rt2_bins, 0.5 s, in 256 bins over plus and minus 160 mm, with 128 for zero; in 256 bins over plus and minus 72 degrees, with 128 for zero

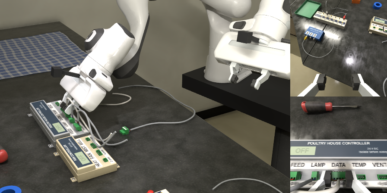R 889 -237 52, 70 -14 -70, -20 -98 0, 23. L 650 201 201, 70 12 -71, 18 -98 0, 43. Camera 1434 773 598, -58 -70 -42, -76 65 -2

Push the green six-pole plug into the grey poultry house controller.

0 128 128 128 128 128 128 184 128 128 128 128 128 128 117
